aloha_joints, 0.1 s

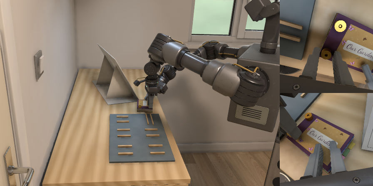R joints 85 34 -105 88 -21 13 -106, 622 -67 857, 21 77 -60, 97 -26 0, 14. L joints 105 -6 -120 73 -63 23 29, 569 8 861, 0 0 -100, 63 -78 0, 25. Torso joints 658. Base. Camera -55 1259 1483, 45 -81 -37, -87 -50 4
[1.829, -0.104, -2.101, 1.266, -1.105, 0.407, 0.509, 0.22, 1.479, 0.585, -1.834, 1.544, -0.373, 0.235, -1.845, 0.13, 0.658, 0.000, 0.000, 0.000]

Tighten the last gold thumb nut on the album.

[1.778, -0.088, -2.001, 1.225, -1.213, 0.343, 0.924, 0.22, 1.474, 0.576, -1.842, 1.533, -0.381, 0.236, -1.847, 0.13, 0.657, 0.000, 0.000, 0.000]
